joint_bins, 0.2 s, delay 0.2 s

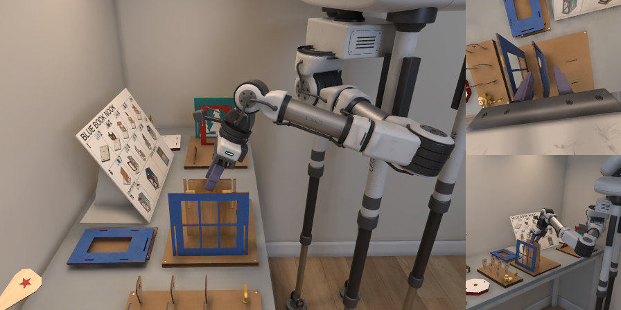R joints -102 83 77 138 93 80 -20, 591 157 166, 40 -12 -91, -27 -96 1, 40. Torso joints 631. Base. Camera 746 857 588, -26 -86 -45, -96 29 0

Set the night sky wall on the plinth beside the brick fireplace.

128 128 128 128 128 128 128 1 128 128 128 128
